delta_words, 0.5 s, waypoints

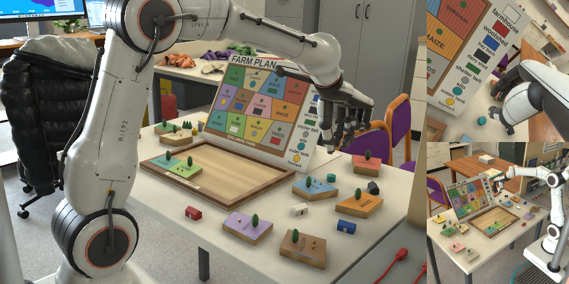R 315 389 1006, 5 100 3, 74 -6 67, 22, tips 21 45 176, 34 88 178, 9 88 178, -14 57 94, -30 56 84. Base. Camera 1284, 0 35 93, 100 1 0

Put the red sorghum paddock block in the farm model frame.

R right 108 down 14 away 49 tipaway 2 ccw 22 open 1t500500500i500500500r500500500l500500499
